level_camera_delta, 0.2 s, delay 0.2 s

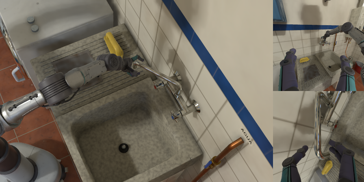R 65 1186 650, 68 67 29, -34 65 -68, 42, tips 0 -27 96, 8 26 97, -8 26 97. L -575 1025 718, 100 7 0, 0 6 -100, 83, tips 0 50 96, 8 -49 97, -8 -49 97. Camera 1738, 4 91 42, 100 -5 0

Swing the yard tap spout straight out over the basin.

R525523511501500500476t500515497i500486498m500486498 L500500500
